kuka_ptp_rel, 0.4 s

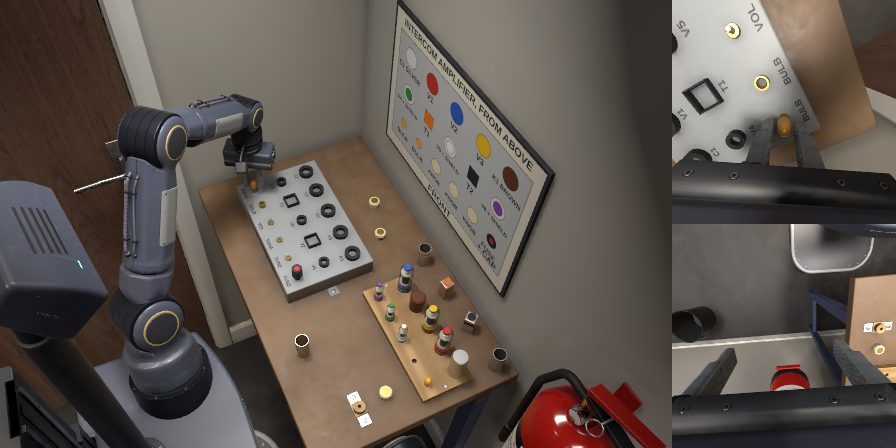R joints -19 -7 -18 107 -22 80 4, 330 -300 222, 0 0 -100, -3 100 0, 110. L joints 21 21 -27 89 -6 57 16, 368 529 76, 0 0 -100, -86 51 0, 23. Torso joints 495. Camera 166 -464 1224, 23 56 -80, 92 -39 0

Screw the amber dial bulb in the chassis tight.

L: PTP_REL {A1 -6.29, A2 1.65, A3 -8.95, A4 -0.10, A5 4.81, A6 0.03, A7 41.16}
